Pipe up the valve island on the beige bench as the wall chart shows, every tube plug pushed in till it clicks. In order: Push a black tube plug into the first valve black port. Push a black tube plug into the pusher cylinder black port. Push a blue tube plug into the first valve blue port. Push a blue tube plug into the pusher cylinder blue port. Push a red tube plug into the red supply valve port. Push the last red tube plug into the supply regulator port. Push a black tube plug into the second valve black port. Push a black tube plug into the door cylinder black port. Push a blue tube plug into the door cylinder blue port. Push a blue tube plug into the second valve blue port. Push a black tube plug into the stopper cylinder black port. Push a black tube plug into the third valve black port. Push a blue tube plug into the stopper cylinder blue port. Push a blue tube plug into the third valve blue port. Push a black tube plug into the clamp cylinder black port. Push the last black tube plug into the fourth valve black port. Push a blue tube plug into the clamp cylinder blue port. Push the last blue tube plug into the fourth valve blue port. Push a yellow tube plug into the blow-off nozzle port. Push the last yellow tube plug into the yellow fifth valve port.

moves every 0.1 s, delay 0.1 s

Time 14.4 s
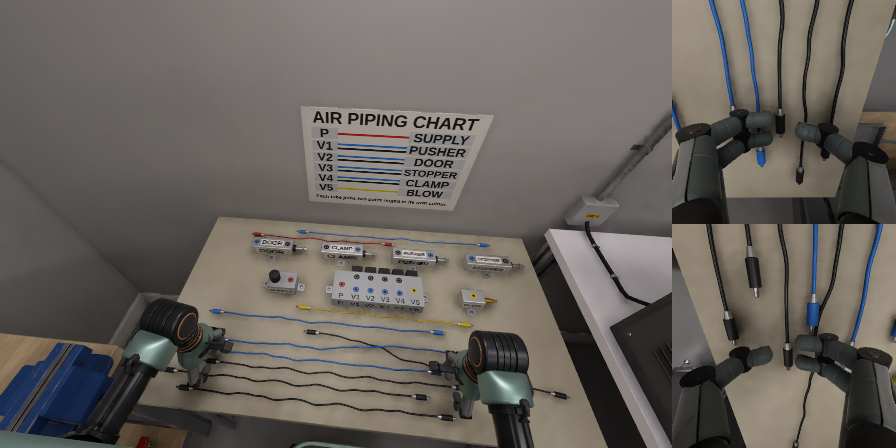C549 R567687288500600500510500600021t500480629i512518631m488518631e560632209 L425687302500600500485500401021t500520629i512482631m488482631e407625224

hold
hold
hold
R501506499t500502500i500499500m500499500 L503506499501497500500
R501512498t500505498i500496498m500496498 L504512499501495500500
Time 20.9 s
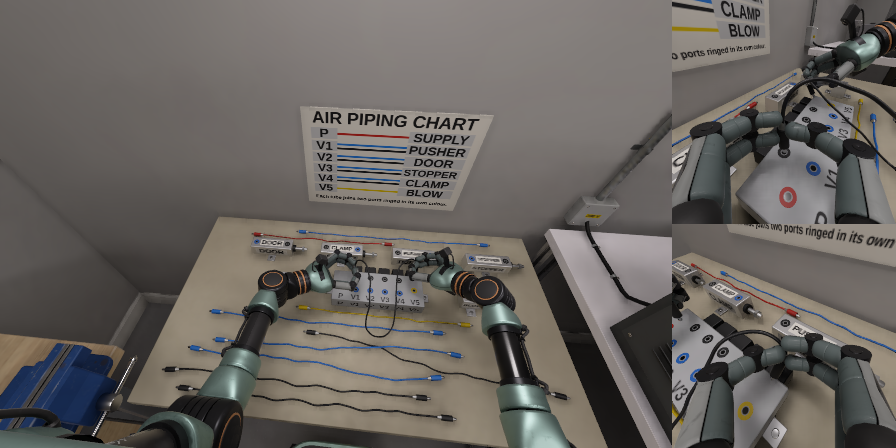C549 R560673358453560565581500558000t500493630i512506630m488508631e576631241 L514670358589520541541500409003t500510629i512490630m488489631e451631260

R535503457480488485500
R535504455480488483500
R534503455481488482500
R533504455482488482500
R533504456482488481500
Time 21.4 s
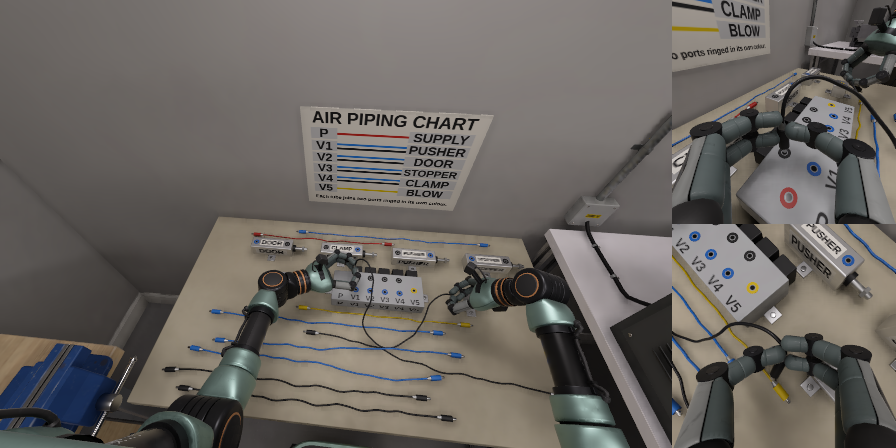C549 R579677334468590530567499574000t500493630i512506630m488508631e590627237 L514670358589520541541500409003t500510629i512490630m488489631e450631260

R533505455483487480500
R532507456484487480500
R526516463487490483500
R518527473492493487500
R510530483495495492500
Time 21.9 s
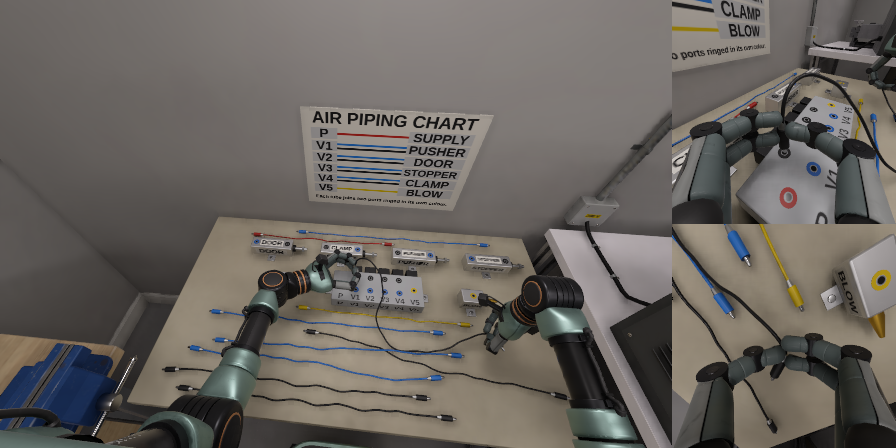C549 R596685313497600503552499586000t500493630i512506630m488508631e590628232 L514670358589520541541500409003t500510629i512490630m488489631e450631260

R503524493
R500514498499499499500
R499505499
hold
hold
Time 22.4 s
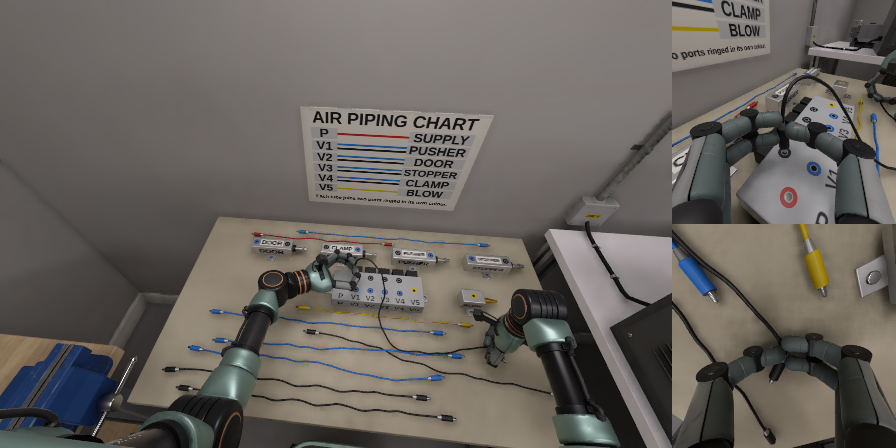C549 R597692311500600500550500587000t500493629i512506630m488508631e588629232 L514670358589520541542500409003t500510629i512490630m488489631e451631260

hold
hold
hold
Rt500502499i500499500m500497499
R498500498t500493504i500510506m500508505
Rt500477511i500524510m500521509
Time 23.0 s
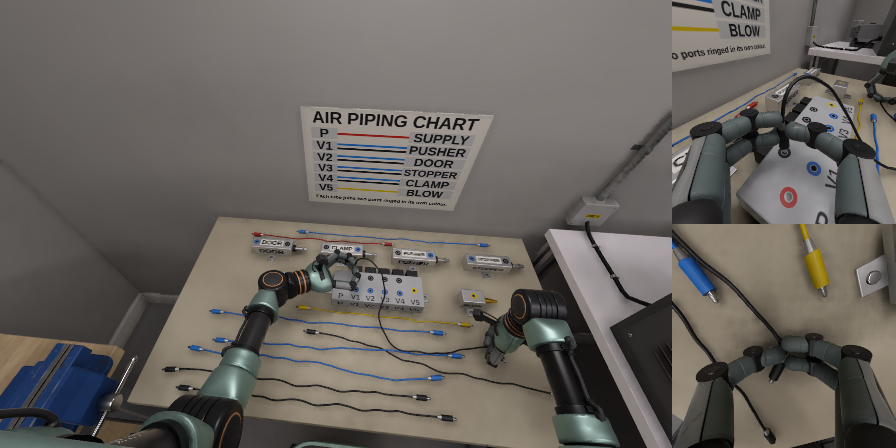C549 R597692311500600500550500587000t500492630i512507632m488509632e588629232 L514670358589520541542500409003t500510629i512490630m488489631e451631260

Rt500469512i500533511m500526510
Rt500470509i500531509m500528508
R500504498t500471505i500530506m500528506
R500505498t500475502i500526503m500526503
R501504497t500482500i500522502m500521502
